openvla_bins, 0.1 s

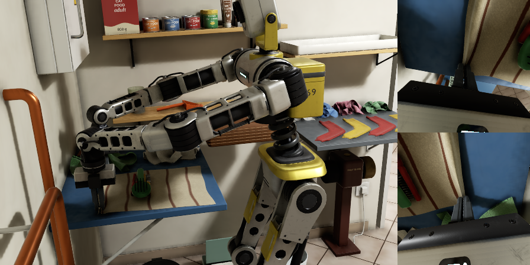R -333 139 1430, 5 95 31, -99 9 -13, 2. L -294 217 1190, 5 95 31, 99 -9 13, 4. Base. Camera 588, -5 -95 -31

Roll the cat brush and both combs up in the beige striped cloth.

131 122 126 127 126 134 0 131 122 127 127 126 134 0 128 128 128
